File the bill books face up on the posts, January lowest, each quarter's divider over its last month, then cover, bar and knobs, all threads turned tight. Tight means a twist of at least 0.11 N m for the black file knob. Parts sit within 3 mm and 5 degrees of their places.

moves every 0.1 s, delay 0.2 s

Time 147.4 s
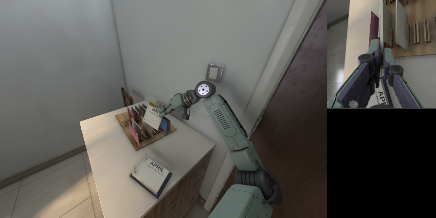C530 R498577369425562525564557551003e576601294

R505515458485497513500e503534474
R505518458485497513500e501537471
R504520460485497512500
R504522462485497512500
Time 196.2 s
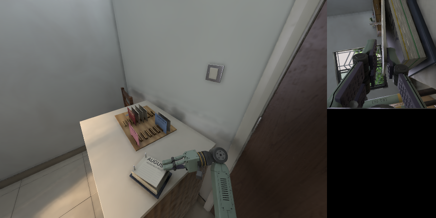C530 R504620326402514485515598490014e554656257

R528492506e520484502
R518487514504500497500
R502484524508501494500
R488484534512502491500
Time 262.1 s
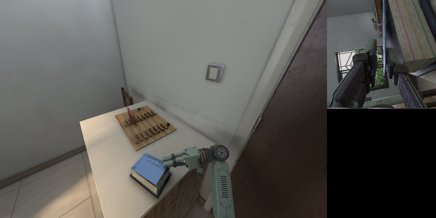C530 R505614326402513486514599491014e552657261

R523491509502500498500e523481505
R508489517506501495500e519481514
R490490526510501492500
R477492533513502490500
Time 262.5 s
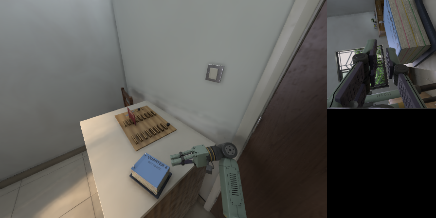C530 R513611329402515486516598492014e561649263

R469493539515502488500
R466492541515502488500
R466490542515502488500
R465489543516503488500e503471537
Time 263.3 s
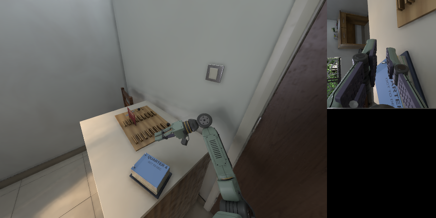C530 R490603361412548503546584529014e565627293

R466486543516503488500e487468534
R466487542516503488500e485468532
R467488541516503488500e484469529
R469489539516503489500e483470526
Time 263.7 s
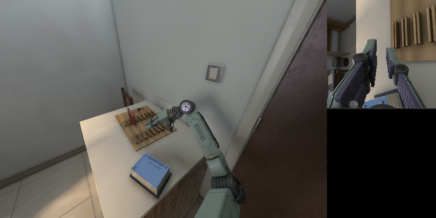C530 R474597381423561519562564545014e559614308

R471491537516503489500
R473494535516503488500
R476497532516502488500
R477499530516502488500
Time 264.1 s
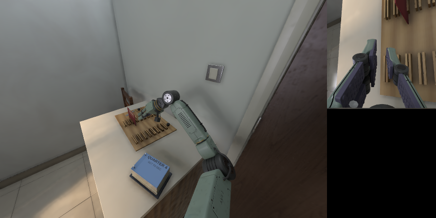C530 R462593396435567535573541555014e551602318

R480502527516503488500
R483506523516503488500
R486511520515502489500e491494506
R488515517512502491500e493498504
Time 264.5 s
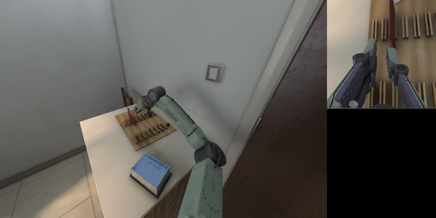C530 R454593406446568549578519559014e544596324

R492514511508502494500e496500502
R496508505504501497500e499502500
hold
hold
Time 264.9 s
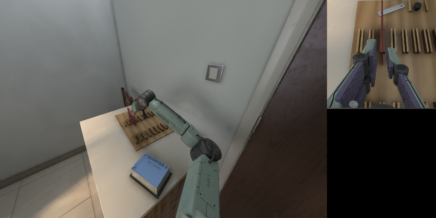C530 R450598412455566560581501559014e542595325

hold
R496512506
R491522511501500500500
R489527514
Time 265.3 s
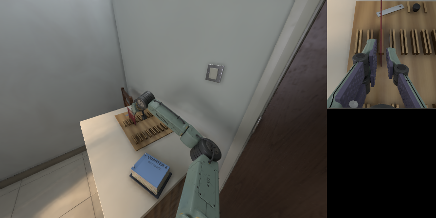C530 R449599414456566561581500559014e542596325

R490524514
R492518510500500500500
R495512506
R498505503
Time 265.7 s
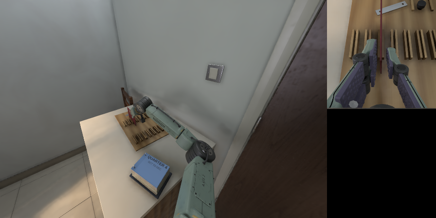C530 R445609419455565561581500559014e537601326

hold
hold
R500500500500500500486
hold
hold
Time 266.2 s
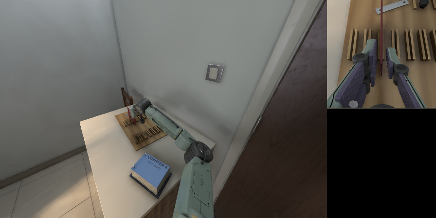C530 R445611419456565561581500559013e536601326

hold
R500499500
R500492500
R500483500
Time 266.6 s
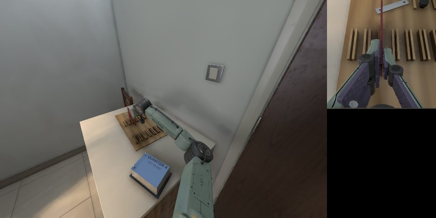C530 R445611419456565561581500559002e536601326

R500471500e499481504
R500463499e498475505
R501456500e497471505
R500454500
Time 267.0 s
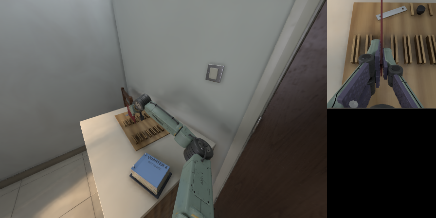C530 R445600419456566561581500559002e536594328

R500454500
R500457500
R500472500
hold
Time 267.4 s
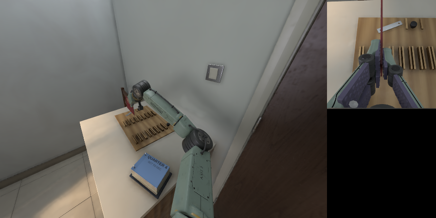C530 R445580419455566561581500559002e533583330

hold
hold
hold
hold
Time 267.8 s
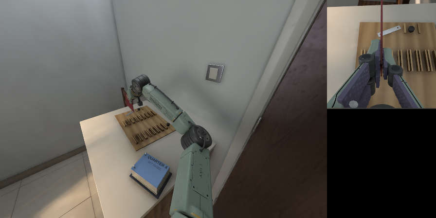C530 R444579419456566561581500559002e532582330

R511505484494499505500
R521509467488498510500e529520488
R528510457486497513500e537525483
R527510456485497513500
R528510455484497512500
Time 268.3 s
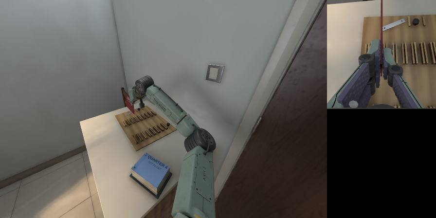C530 R451582408447567552579516560002e541589326

R528508454484496512500
R529507452484496513500
R529507452485497513500e526529474
R530507453485497512500
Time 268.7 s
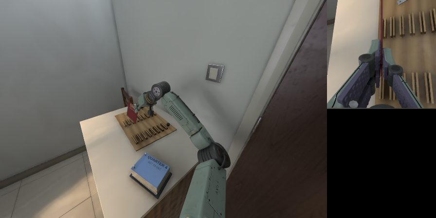C530 R461585392435566537572539557002e553601317

R530507453484496512500
R528507453484496513500
R528508453484496513500
R529508454485497512500
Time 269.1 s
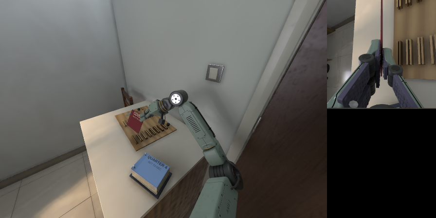C530 R474588373422559521561562549002e562615305

R528509455485497512500
R526510458485496512500e505532466
R525512460484496513500
R524514461484496512500
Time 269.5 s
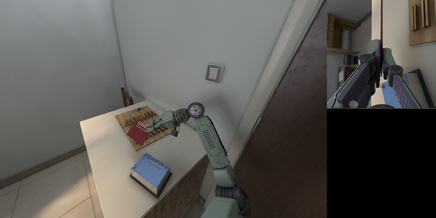C530 R486592352411546506545583534002e565629291

R523516463485496512500
R521518465485496512500
R520520469485497513500
R518523472485497513500
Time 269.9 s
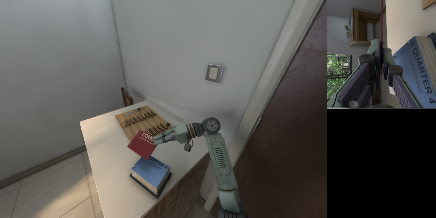C530 R495597339405531495530594519002e561644277

R515525476486496511500
R511525482489497508500
R507523488492498506500e482516483
R503514495
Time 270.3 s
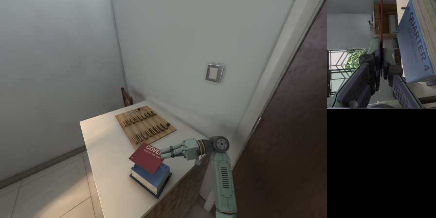C530 R502607328402512487512599500002e551657265

hold
hold
hold
R500502500499501500500
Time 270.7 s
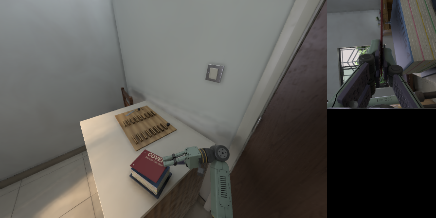C530 R503612326401508485509599495002e548659262

R500505500
R500507500
R500507500
R500504501498500497500
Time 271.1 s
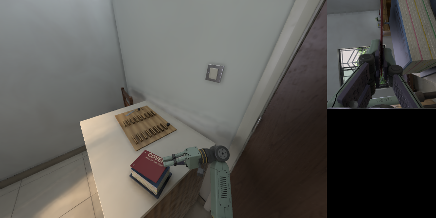C530 R503613326401508486509599494002e547660262

R499500501496500494500e513492499
hold
R500499500499501498500
hold
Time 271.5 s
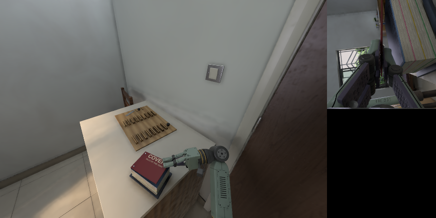C530 R503614326402513486514598490002e550658261

R500500500
R500500500500500500510
R500500500500500500508
hold
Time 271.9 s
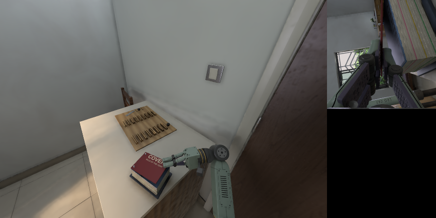C530 R503614326402513486515598490003e550658261

hold
R501500500
R508499501
R517498503e516490497
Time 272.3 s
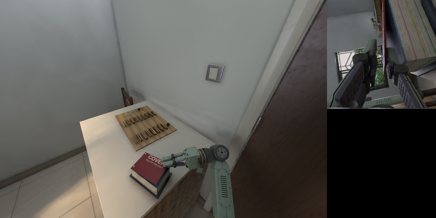C530 R503614326402513486515598490014e550658261

R526495504e526483496
R529490504e527481499
R520477505501500498500
R507463506501500495500
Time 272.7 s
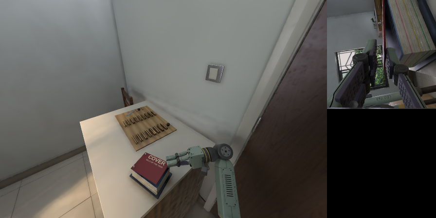C530 R511613327402513486515598490014e559652261

R494453506502500491500
R486449506502500489518
R480448507503500487500e529447530
R477449508502500487500e526441531
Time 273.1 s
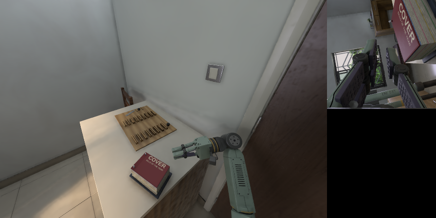C530 R513597329404523486524597492014e571637269

R472451510502501486500
R468455512502502484500
R463462514503502483500
R460469517503503482500
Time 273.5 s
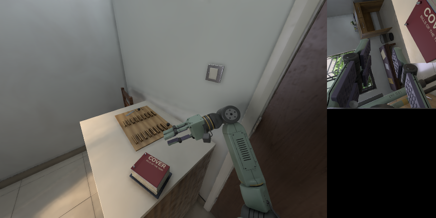C530 R501574334412546487547588495032e579611284

R460479520502503481500e490434534
R461489522502503481500e484438531
R464500524502503481500e479448528
R466509527502503481500e474454527
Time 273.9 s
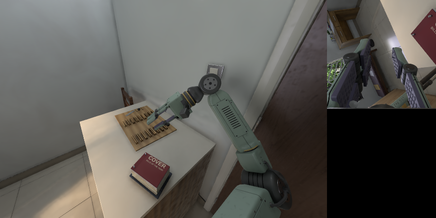C530 R487564340425566491566575496032e575583298

R470519530502503481500
R475525533503503480500
R482533535503502480500
R488539537502501480500
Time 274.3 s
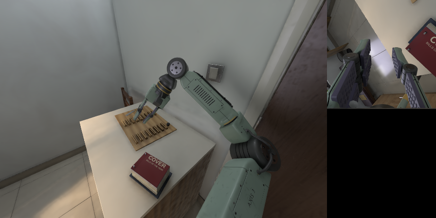C530 R473568352446584495584554495032e563566310

R495544538502500481500
R501546539502499481500e473493517
R507547538502499483500e476497515
R511546537502498483500
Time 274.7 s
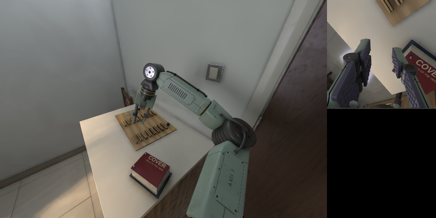C530 R468584367471596498596529496032e550561318

R514546535501498484500
R515544533501498485500
R512530522501498490500
hold
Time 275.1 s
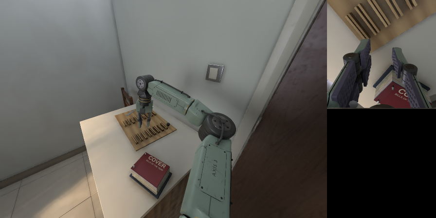C530 R472602382494600499600506499032e540563324

hold
R501502500
hold
hold
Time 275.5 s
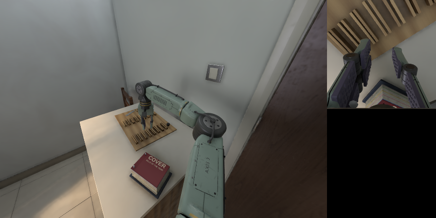C530 R475607385500600500600500501032e539564325

hold
R500502500
hold
hold
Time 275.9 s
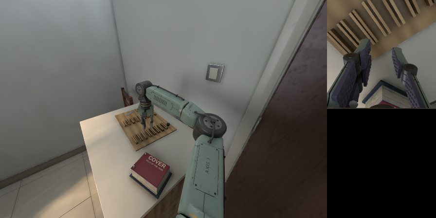C530 R475608385500600500600500501032e539564325

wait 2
B499502499
B498506498
B497511496
B495515495
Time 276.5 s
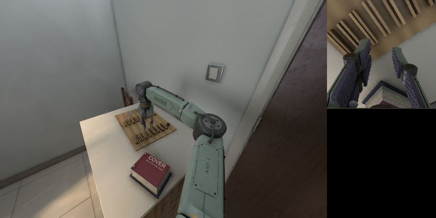C530 R475608385500600500600500501032e539564325

B493519493
B492523492
B491527490
B491530489
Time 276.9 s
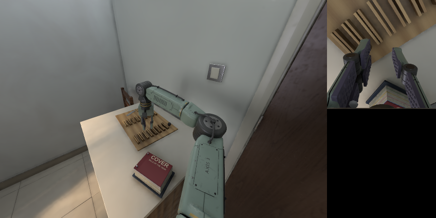C530 R475608386500600500600500501032e539564325

B489534488
B488537487
B487539486
B487541485
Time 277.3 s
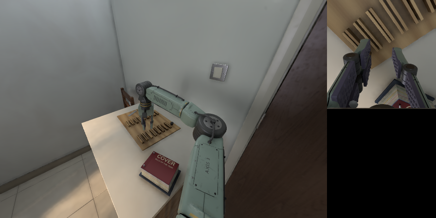C530 R475608385500600500600500501032e540564325

B487543485
B486544485
B485545484
B485546483
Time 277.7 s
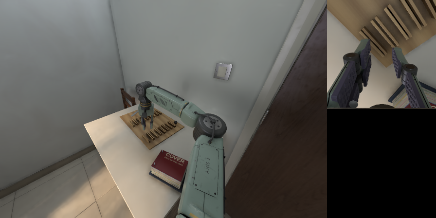C530 R475608385500600500600500501032e538564325

B485546483
B486546483
B486545484
B486545484
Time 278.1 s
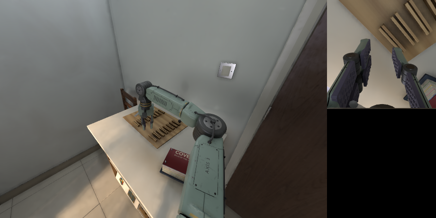C530 R475608385500600500600500501032e540564325

B486543485
B487540486
R501500500 B488538486
B489535487
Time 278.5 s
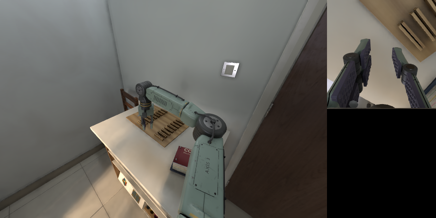C530 R475608385500600500600500501032e538564325

B490531489
B490528490
B492524491
B493521492
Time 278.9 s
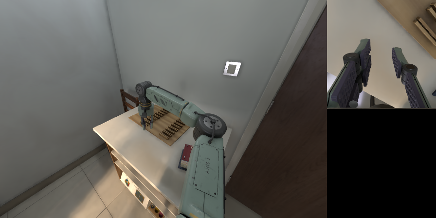C530 R475608385500600500600500501032e539564325

B494517494
B496513496
B497508497
B499504499
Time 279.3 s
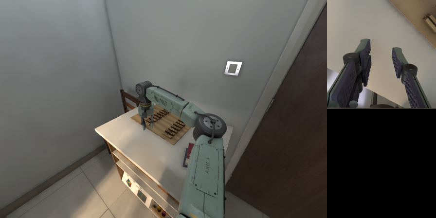C530 R475608385500600500600500501032e539564325

B501503499
B503505498
B505510496
B508515494
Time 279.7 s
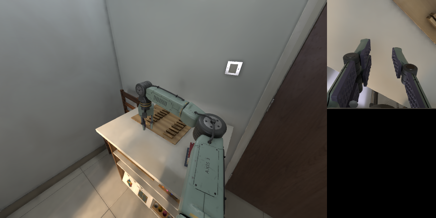C530 R475608385500600500600500501032e539564325

B511519492
B514524491
B516528489
B517531488
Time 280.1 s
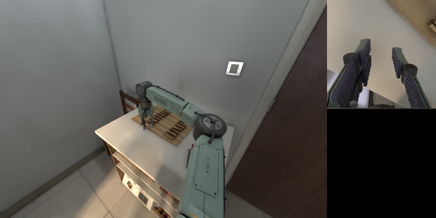C530 R475608385500600500600500501032e539564326

B519534486
B521537485
B523540484
B525542483
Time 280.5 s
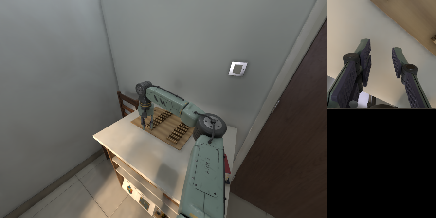C530 R475608385500600500600500501032e538564327

B526544483
B525544483
B525545482
B526545481
